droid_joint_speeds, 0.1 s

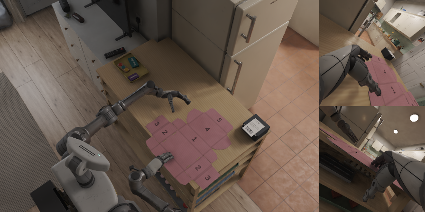R joints 36 21 -95 107 -43 -100 102, 488 27 799, 64 0 -77, 77 0 64, 102, tips 9 -10 133, 25 108 136, 6 108 136, -11 112 132. L joints 42 31 -9 57 102 -59 13, 788 217 891, -10 -96 -25, -99 8 8, 104, tips 9 10 133, 25 -112 135, 6 -113 135, -11 -113 131. Torso joints 711. Base. Camera 29 -564 2549, 33 44 -84, 78 -63 -2

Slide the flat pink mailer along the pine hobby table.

[0.24, 0.00, 0.34, 0.53, 0.96, 0.04, -0.51, 0.06, 0.000, 0.000, 0.000, 0.000, 0.000, 0.000, -0.005, 0.010, 0.003, 0.000, 0.000, 0.000, 0.00, 0.01, 0.00, 0.01, 0.00, 0.00, 0.01, 0.00, 0.000, 0.000, 0.000, 0.000, 0.000, 0.000, 0.000, 0.000, 0.000, 0.000, 0.000, 0.000, -0.006, 0.000, 0.000, 0.00]
